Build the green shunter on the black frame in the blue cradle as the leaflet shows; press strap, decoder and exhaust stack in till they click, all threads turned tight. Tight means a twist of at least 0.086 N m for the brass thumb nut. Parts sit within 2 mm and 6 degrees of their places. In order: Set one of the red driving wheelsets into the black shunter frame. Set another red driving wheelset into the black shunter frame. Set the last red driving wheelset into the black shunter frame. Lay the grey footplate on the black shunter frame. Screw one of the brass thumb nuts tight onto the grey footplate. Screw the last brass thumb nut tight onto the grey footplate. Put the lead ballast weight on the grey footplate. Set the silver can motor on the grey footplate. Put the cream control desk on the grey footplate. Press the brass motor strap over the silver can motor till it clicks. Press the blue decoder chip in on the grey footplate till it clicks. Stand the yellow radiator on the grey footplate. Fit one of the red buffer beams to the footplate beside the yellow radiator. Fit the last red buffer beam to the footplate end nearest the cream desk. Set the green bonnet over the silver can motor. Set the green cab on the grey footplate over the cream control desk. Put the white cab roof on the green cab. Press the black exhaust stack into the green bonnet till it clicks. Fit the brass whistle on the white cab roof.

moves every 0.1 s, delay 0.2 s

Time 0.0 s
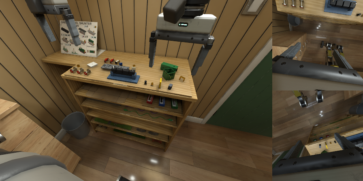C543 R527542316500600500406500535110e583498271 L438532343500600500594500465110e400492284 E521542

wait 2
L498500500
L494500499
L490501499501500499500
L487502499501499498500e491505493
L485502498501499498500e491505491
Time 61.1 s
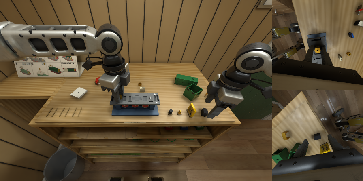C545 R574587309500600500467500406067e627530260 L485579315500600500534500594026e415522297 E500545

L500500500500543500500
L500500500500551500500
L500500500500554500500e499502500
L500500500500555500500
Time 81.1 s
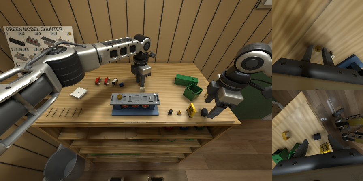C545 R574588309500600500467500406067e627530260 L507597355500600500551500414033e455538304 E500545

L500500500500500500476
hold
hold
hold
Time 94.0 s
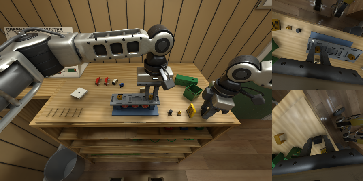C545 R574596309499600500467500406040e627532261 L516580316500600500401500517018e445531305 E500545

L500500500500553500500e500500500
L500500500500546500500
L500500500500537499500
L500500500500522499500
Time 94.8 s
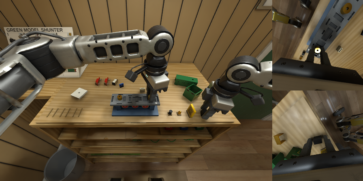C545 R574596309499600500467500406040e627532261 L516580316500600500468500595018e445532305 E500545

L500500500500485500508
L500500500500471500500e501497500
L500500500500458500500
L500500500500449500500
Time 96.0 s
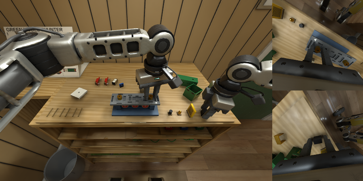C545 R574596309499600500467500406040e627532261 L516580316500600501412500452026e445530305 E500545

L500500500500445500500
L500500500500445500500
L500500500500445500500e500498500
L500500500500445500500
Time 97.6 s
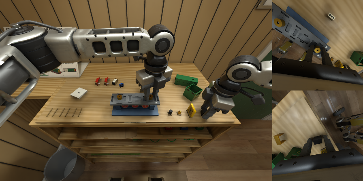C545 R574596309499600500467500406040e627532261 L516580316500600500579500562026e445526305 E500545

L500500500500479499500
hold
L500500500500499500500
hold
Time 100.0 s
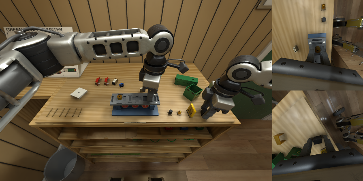C545 R574596309499600500467500406040e627532261 L516580316500600500452500412018e445530305 E500545

L500500500500554500500
L500500500500555500500e501498500
L500500500501555500500
L500500500501555500500
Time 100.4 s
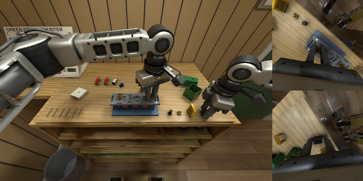C545 R574596309499600500467500406040e627532261 L516580316500600500403500476018e445530305 E500545

L500500500500555500500
L500500500500555500500
L500500500500553500500e500499500
L500500500500547500500
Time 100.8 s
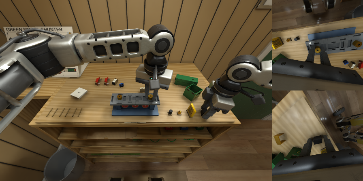C545 R574596309499600500467500406040e627532261 L516580316500600500417500555018e445531305 E500545

L500500500500537500500
L500500500500521500500
hold
L500500500500501500500
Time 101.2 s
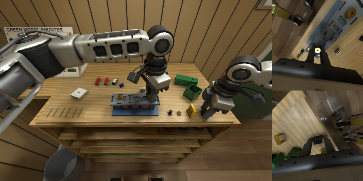C545 R574596309499600500467500406040e627532261 L516580316500600500465500594018e445531305 E500545

hold
L500500500500498500510
L500500500500485500508
L500500500500470500500
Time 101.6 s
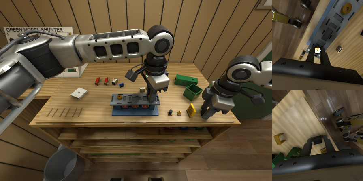C545 R574596309499600500467500406040e627532261 L516580316500600500467500594018e445531305 E500545

L500500500500458500500e501497500
L500500500500450500500
L500500500500446500500
L500500500500445500500
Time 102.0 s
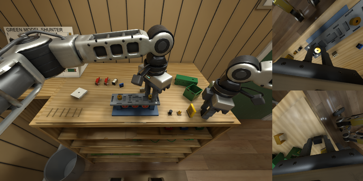C545 R574596309499600500467500406040e627532261 L516580316500600500426500567026e445530305 E500545

L500500500500445500500e501497500
L500500500500445500500
L500500500500445500500
L500500499500445500500e500499500
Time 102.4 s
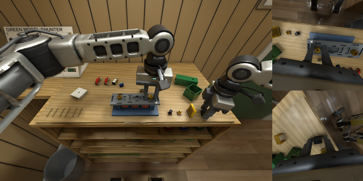C545 R574596309499600500467500406040e627532261 L516580316500600500400500491026e445530305 E500545

L500500500500445500500
L500500500500446500500e500497500
L500501500499446500500
L500500500500445500500
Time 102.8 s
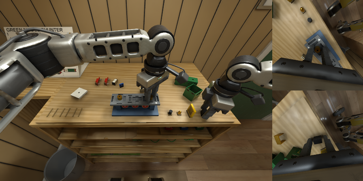C545 R574596309499600500467500406040e627532261 L516580316500600500439500421026e445530305 E500545

L500500500500445500500e500498500
L500500500500445500500
L500500500500445500500
L500500500500445500500e498497499
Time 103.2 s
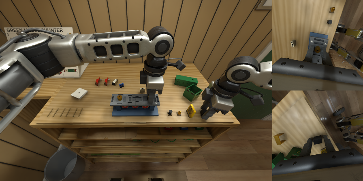C545 R574597309499600500467500406040e627532261 L516581316500600500517500401026e445530305 E500545

Re500504500 L500500500500445500500
L500499500500445500500
L500499500500446499500
L500501500500446500500
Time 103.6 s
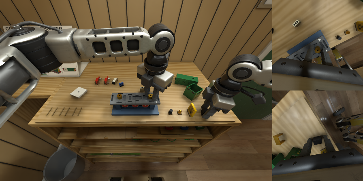C545 R574595309499600500467500406040e627532261 L516579316500600500584500446026e445527305 E500545

L500500500500445500500
L500500499500445500500e500497500
L500500500500445499500
L500500500500447500500
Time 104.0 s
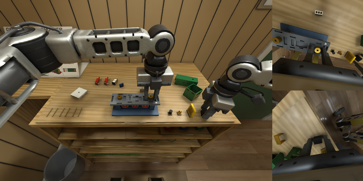C545 R574596309499600500467500406040e627532261 L516580316500600500597500525026e445527305 E500545

L500501500500453500500e499495499
L500500500500463500500
L500499500500479500500
L500499500
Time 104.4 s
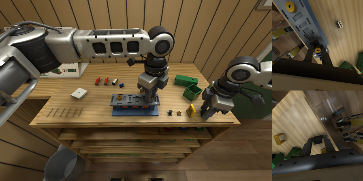C545 R574596309499600500467500406040e627532261 L516580316500600501554500584026e445525305 E500545

L500500500500499500500
hold
hold
L500500500500515500489
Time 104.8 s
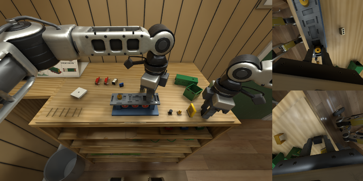C545 R574595309499600500467500406040e627532261 L516580316500600500544500590026e445525305 E500545

L500500500500531500500
L500500500500543500500
L500500500500551500500
L500500500500554500496e499500500
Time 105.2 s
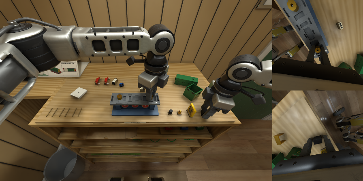C545 R574595309499600500467500406040e627532261 L516580316500600500575500566018e445526305 E500545

L500500500500555500500
L500500500500555500500
L500500500500555500500
L500500500500555500500
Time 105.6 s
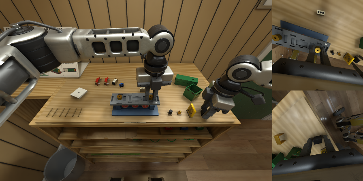C545 R574596309499600500467500406040e627532261 L516580316500600500599500489018e445527305 E500545

L500500500500555500500e500501500
L500500500500555500500
L500500500500555500500
L500500500500555500500e500500500
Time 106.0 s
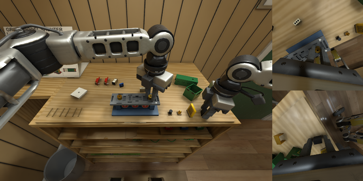C545 R574596309499600500467500406040e627532261 L516580316500600500559500419018e445529305 E500545

L500500500500555500500
L500500500500555500500
L500500500500555500500
L500500500500554500500e500501500
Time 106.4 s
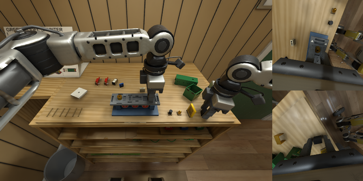C545 R574596309499600500467500406040e627532261 L516580316500600500481500402018e445529305 E500545

L500500500500554500500
L500500500500555500500
L500500500500555500500e500501500
L500500500500555499500
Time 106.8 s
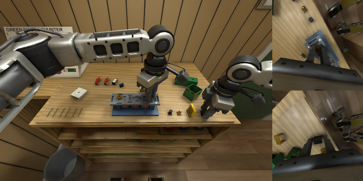C545 R574596309499600500467500406040e627532261 L516580316500600500415500447017e445530305 E500545

L500500500500555499500
L500500500500555500500e501499500
L500500500501555500500
L500500500501555500500
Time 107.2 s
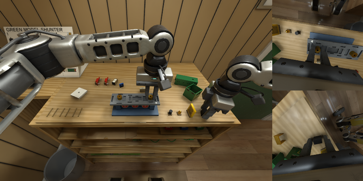C545 R574596309499600500467500406040e627532261 L516580316500600500404500527017e445531305 E500545

L500500500500553500500
L500500500500547500500e500500500
L500500500500537500500
L500500500500521500500
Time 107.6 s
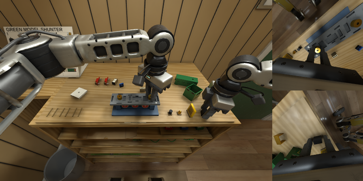C545 R574596309499600500467500406040e627532261 L516580316500600500450500587017e445531305 E500545

hold
L500500500500501500500
hold
L500500500500498500510
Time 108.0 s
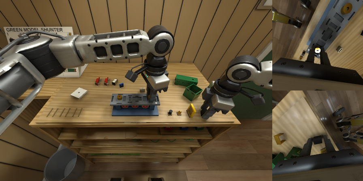C545 R574596309499600500467500406040e627532261 L516580316500600500468500595017e445531305 E500545

L500500500500485500509
L500500500500470500500
L500500500500457500500e500498500
L500500500500449500500
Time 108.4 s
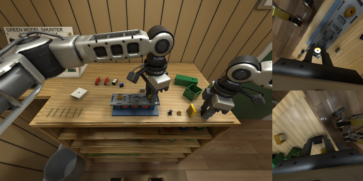C545 R574596309499600500467500406040e627532261 L516580316500600500447500585026e445532305 E500545

L500500500500446500500
L500500500500445500500e500498500
L500500500500445500500
L500500500500444500500
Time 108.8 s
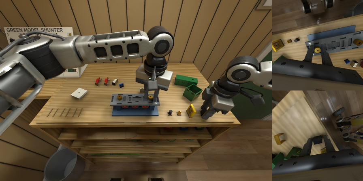C545 R574596309499600500467500406040e627532261 L516581316500600500402500522026e445531305 E500545

L500501500500444500500e501498500
L500500500500445500500
L500500500500445500500
L500500500500445500500e501498500
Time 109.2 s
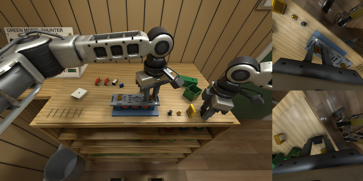C545 R574596309499600500467500406040e627532261 L516581316500600500418500442026e445531305 E500545

L500500500500445500500
L500499500500445500500
L500500500499445500500e500498500
L500500500500444500500
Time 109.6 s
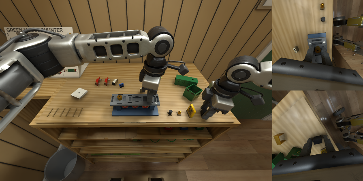C545 R574596309499600500467500406040e627532261 L516580316500600501488501401026e445530305 E500545

L500500500500444500500e499496499
Re500504500 L500500500500445500500
L500499500500445500500
L500499500500445499500
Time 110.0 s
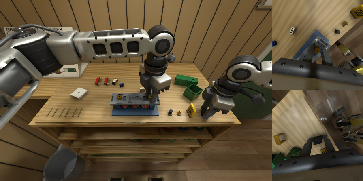C545 R574595309499600500467500406040e627532261 L516579316500600500566500425026e445527305 E500545

L500502500500445500500
L500500500500446500500
L500500499500453500500
L500500500500462499500
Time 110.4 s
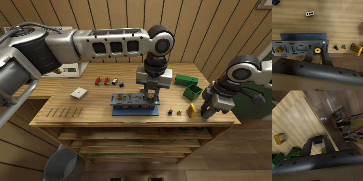C545 R574596309499600500467500406040e627532261 L516580316500600500600500497026e445527305 E500545

L500500500500478500500
L500500500
hold
hold
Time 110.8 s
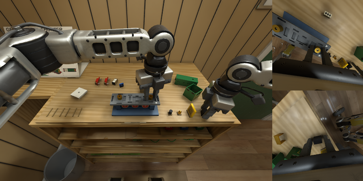C545 R574596309499600500467500406040e627532261 L516580316500600501595500532026e445528305 E500545

L500500500500516500488e500499500
L500500500500532500500
L500500500500544500500
L500500500500552500500e500501500
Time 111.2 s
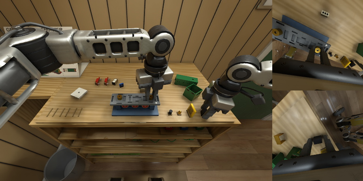C545 R574596309499600500467500406040e627532261 L516580316500600501600500509017e445528305 E500545

L500500500500556500500
L500500500500557500500
L500500500500556500500e499501500
L500500500500556500500
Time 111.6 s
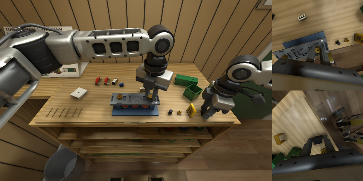C545 R574596309499600500467500406040e627532261 L516580316500600501575500434017e445529305 E500545

L500500500500557500500
L500500500500555500500
L500500500500548500500e501498500
L500500500500538500500
